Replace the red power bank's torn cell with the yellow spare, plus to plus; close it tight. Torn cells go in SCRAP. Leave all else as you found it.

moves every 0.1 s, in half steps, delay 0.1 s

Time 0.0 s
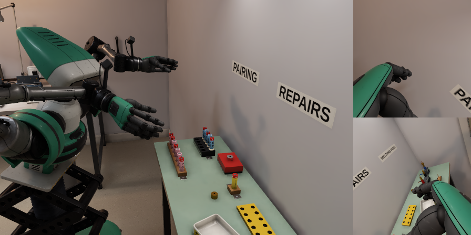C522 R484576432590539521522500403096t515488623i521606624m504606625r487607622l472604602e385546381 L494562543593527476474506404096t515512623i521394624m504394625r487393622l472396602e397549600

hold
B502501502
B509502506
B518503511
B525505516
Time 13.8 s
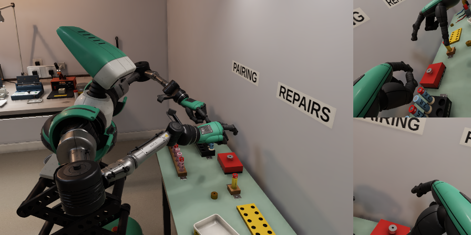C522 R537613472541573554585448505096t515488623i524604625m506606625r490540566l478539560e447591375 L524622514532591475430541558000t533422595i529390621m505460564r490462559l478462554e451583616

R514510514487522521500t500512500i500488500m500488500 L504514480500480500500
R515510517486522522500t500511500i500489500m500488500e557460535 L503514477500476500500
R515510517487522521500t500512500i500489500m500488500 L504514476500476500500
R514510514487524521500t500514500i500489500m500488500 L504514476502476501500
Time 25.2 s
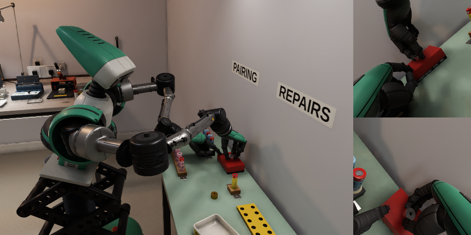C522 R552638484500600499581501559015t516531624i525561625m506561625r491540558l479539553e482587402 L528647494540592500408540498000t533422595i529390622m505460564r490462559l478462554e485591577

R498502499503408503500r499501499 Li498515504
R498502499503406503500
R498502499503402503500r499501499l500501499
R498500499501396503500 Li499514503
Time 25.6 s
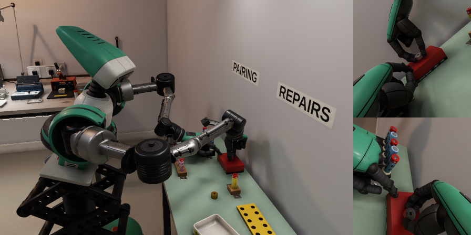C522 R552638484500600500525500597015t516531624i525561625m506561625r490541557l479540552e484594404 L528647494540592500408540498000t533422595i529391622m505460564r490462559l478462554e485591577

R497498501502402501500
R497498501502442501500t500524491r500502499l500501500 Li499512503
R499500502500480500500 Li499512503
hold
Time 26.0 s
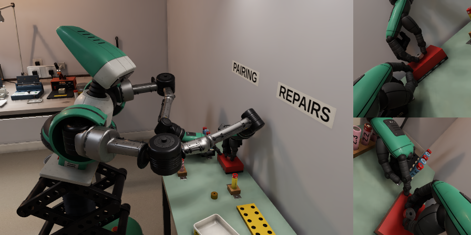C522 R551639483500600501471499596015t516531624i525561625m506561625r490543556l478542551e491598419 L528647494540592500408540498000t533422595i529391622m505460564r490462559l478462554e485591577

Li499511503
R500500500t500522492i497489496m500490496
R500498500498506499500t500510497i498495498m500495498
R499496502498512499500t500499500i500501500m500501500
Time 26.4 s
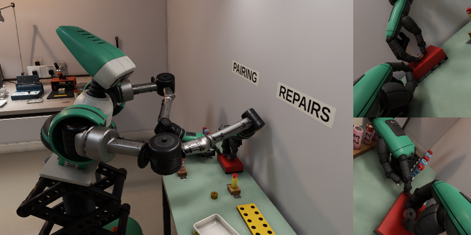C522 R551639483500600501470499596015t515531624i525561625m506561625r490543556l478542551e491598420 L528648494540592500408540498000t533422595i528391622m505460564r490462559l478462554e485591577

R499498502498524499500
R502498501500538500500t500499500i501502500m500502500 Li499511503
R503502499500562500500t501500500i500502500m500502500
R503502499498586499500t501498500i500504500m500504500e468486432 Li500510503
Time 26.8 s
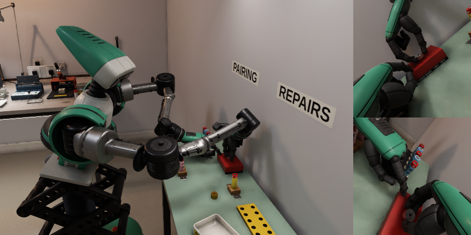C522 R551638484499600500493500600021t515527625i525562625m506563625r490543556l478542551e489598414 L528648494540592500408540498000t533422595i529391621m505460564r490462559l478462554e485591577

R502502501499594497500t501496499i499506500m500506500r500498503l501498502
R502502501499594497500t500497500r500499503l500499503
R504502500501594498500r500498506l501498506
R504502500501594498500r500499503l500499504e489466489
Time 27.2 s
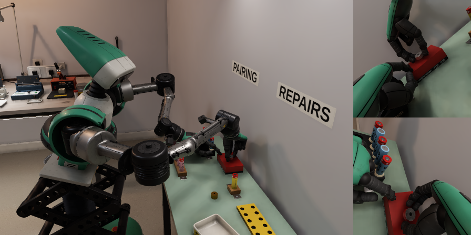C522 R551638484500600499558501581029t516524624i524568625m506569625r490542559l478540553e483594402 L528648494540592500408540498000t533422595i529390621m505460564r490462559l478462554e485591577

R503502499501594498500
R504500500499598497500r500500502l500500502
R504500502499600497500e525476545
R504500502501602498500r500500502
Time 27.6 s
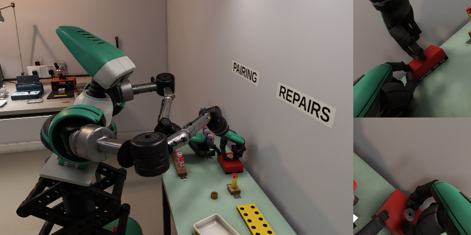C522 R551639484500600500597500524030t516524625i524569625m506569625r490541562l478539557e483588403 L528648494540592500408540498000t533422595i529390621m505460564r490462559l478462554e485591577

R502500501498602499500r500500502l501500502 Li499510504
R502500501498602499500r500500502e534490584
R502500501498602499500
R500500500498602499500r500499501e526500593 Li499510503
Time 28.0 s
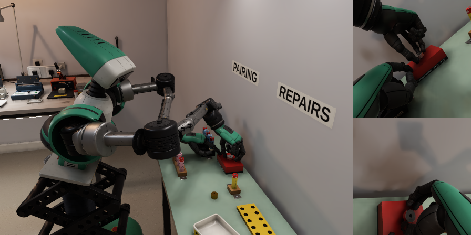C522 R552639484500600501587500451030t516524625i524569625m506569625r490541565l479539559e490585417 L528648494540592500408540498000t533422595i529390622m505460564r490462559l478462554e485591577

R497502501499586502500r500499501e516494580 Li499511503
R497500501499546502500
hold
R500502500499502502500
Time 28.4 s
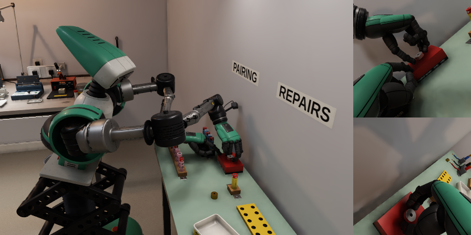C522 R552639484500600500553500415030t516524625i524569625m506569625r490540566l479539560e493584432 L528648494540592500408540498000t533422595i529390622m505460564r490462559l478462554e485591577

hold
hold
hold
Rt499502500i499500500m500499500
R501500498500498500500t499506500i499496500m500495500
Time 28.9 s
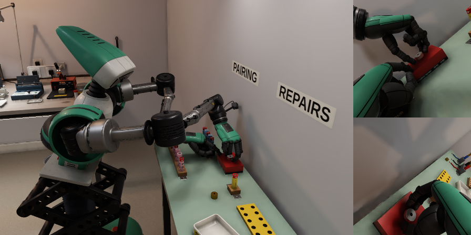C522 R552639484500600500553500415030t515524625i524569625m506569625r490540566l479539560e494584433 L528648494540592500408540498000t533422595i529390621m505460564r490462559l478462554e485591577

hold
R500500500500498500500t500505500m500495500
R500500500500496500500t501500500i500496500m500495500 Li499510503
R503500499500494500500m501500500
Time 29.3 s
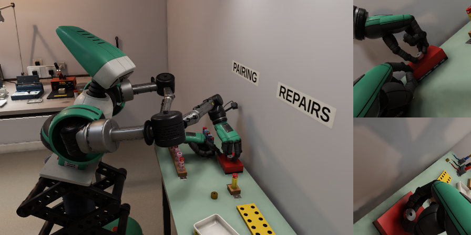C522 R552639484500600500555500416021t515529625i523565625m506565625r490540566l479539560e494584433 L528648494540592500408540498000t533422595i529390621m505460564r490462559l478462554e485591577

R503500499500492500500t500499500i500496501
R500502500500482500500i500496500
R502502501499448502500i500495500
R503502499501414503500t500503499i500498499m499499499e478490422
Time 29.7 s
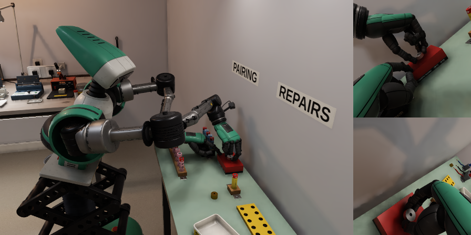C522 R552639484500600500565500424020t515527625i523561626m507565625r490540566l479539560e493584430 L528648494540592500408540498000t533422595i529390621m505460564r490462559l478462554e485591577

R501502498501398503500t501511497i499495498m499495498r500500499l500500499
R499502497501394503500t501521494i499492497m499491497r500500497l500500497
R502504496501392503500t501527490i498488495m500489495e464514416
R502502496501394503500i498487495m500490496r500500497
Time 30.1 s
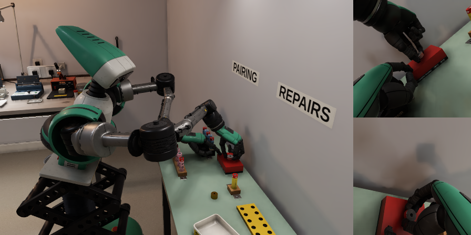C522 R551639485499600500600501490016t517530624i524559625m506562624r490540564l479539558e488584413 L528648494540592500408540498000t533422595i529390621m505460564r490462559l478462554e485591577

R502502494502400501500t499525491r500500497l501501498 Li499511503
R502502494502404501500i498489496l501501498
R502502494501406503500t498524491r500500497l501501498e491522481
R502502496501408503500r500500497l500500498
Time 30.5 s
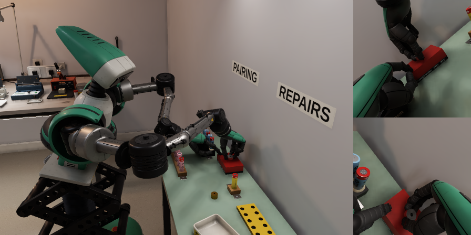C522 R551638485500600499580501561014t518531624i524558625m506562624r490540561l479540555e482588402 L528648494540592500408540498000t533422595i529390621m505460564r490462559l478462554e485591577

R503500497503408503500
R502500496503404503500t498523491m499489495r500501497l500500498
R502498496504398502500e533524555
R503498497502394501500
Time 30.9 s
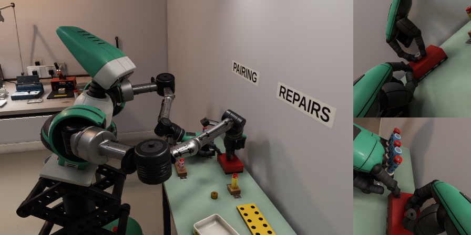C522 R551638484500600499522501598014t517532624i524558625m506562624r490540558l479540553e484595404 L528648494540592500408540498000t533422595i529390621m505460564r490462559l478462554e485591577

R503496499501406503500t498522491m500488495r499501499l500501499
R500496500501446503500
hold
Rt498521492i498492497m500486494r500502499l500501499
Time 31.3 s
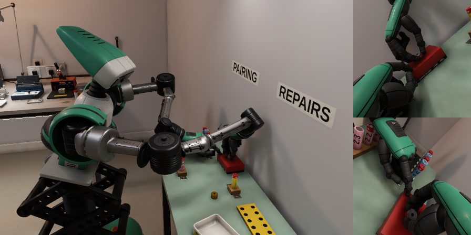C522 R551639483500600500469500595012t516533623i524557624m505563625r490541556l478541552e491597419 L528648494540592500408540498000t533422595i529390621m505460564r490462559l478462554e485591577

hold
Li499511504
Rt500514495i499495498m500491496
R502498501500506500500t500503499i500499500m500498499r500499500 Li499512504
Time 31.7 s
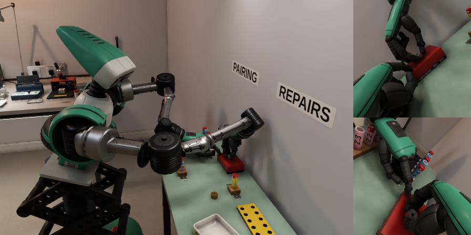C522 R551638483500600500469500595012t515532624i524556624m505563625r490543556l478542551e491597419 L528648494540592500408540498000t533422595i529390621m505460564r490462559l478462554e485591577

R504498502500516500500t500499500i500501500m500501500
R506498502500530500500t501499500i500502500m500501500
R506500502500548500500t501499500i500503500m500502500e483492458
R506502502498574499500t500498500i500503500m500502500
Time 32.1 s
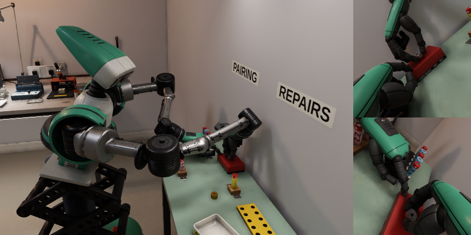C522 R551638484500600500486500599017t516530624i525558625m505565625r490542556l478542551e490597416 L528648494540592500408540498000t533422595i529390621m505460564r490462559l478462554e485591577

R506504502498594499500t499494500i500509500m500505500r500499502l500499501
R504504500501598498500t499493500i500509500m501504500r500499503l501497503e467472443
R503502499501594498500t500496500i499509500m501502500r500499507l501498506
R502500501501592498500i499503500r500499506l501499504
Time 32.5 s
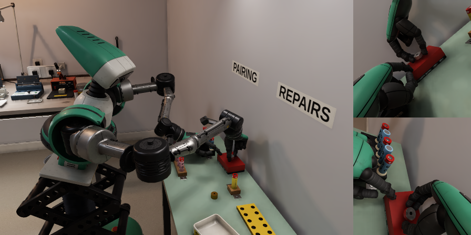C522 R552638484500600499550501586030t515524624i525568625m505570625r490541558l478540553e484593404 L528648494540592500408540498000t533422595i529390621m505460564r490462559l478462554e485591577

R504500502501592498500l500500502
R504500500501594498500r500500502l500500502 Li498513503
R504500500499598497500r500500502e516466535
R504500502499602497500r500500502
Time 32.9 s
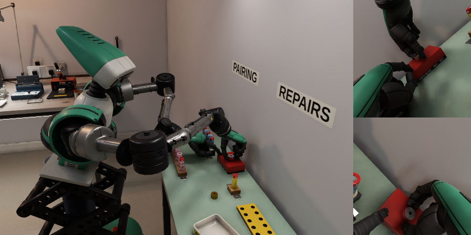C522 R552639484499600501594500535031t515524624i524570625m506570625r490540563l478540557e482586403 L528648494540592500408540498000t533422595i529390621m505460564r490462559l478462554e485591577

R502498501499604497500r500500502l500500502
R502498501498604499500e535488582
R502498501498604499500 Li498513504
R499500502498604499500l501499501e528498594
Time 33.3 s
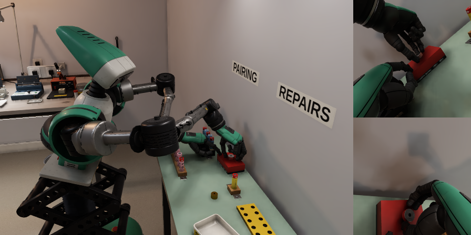C522 R553639484500600501592500460031t515524624i524569625m506570625r490540566l478540559e488582416 L528648494540592500408540498000t533422595i529390621m505460564r490462559l478462554e485591577

R497500503500602500500
R497500501499572502500
R497502501498530504500
hold
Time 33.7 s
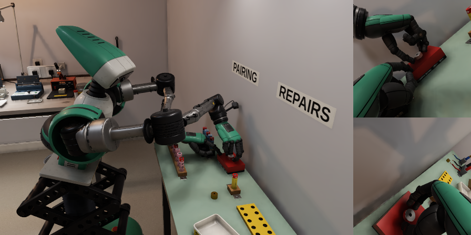C522 R552639484500600501552501415031t515524624i524569625m506570625r490540566l479539560e493583433 L528648494540592500408540498000t533422595i529390621m505460564r490462559l478462554e485591577

hold
R500502500498500499500
hold
R501500503500500500500t500502500i500498500m500497500
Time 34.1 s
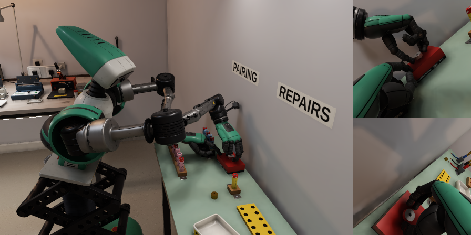C522 R552639484500600500552500414031t515524624i524569625m506570625r490540566l479539560e494583434 L528648494540592500408540498000t533422595i529390621m505460564r490462559l478462554e485591577

R501500503t500503500i500497500m500495500
Li499513504
R502502501500498500500t500503501i500497501m500495500
R502500501500496500500i500497500m500495500
